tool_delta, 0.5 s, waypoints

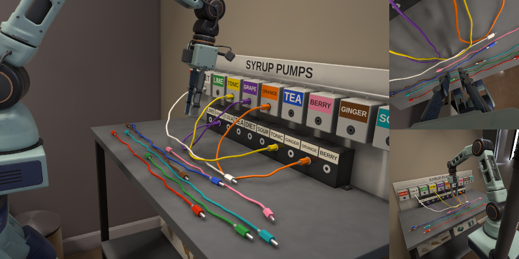R -4 203 952, -15 99 -5, 32 0 -95, 27. Base. Camera 1221, 1 27 96, 100 -2 0

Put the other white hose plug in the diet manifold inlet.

R521573510502531560500 B500500500
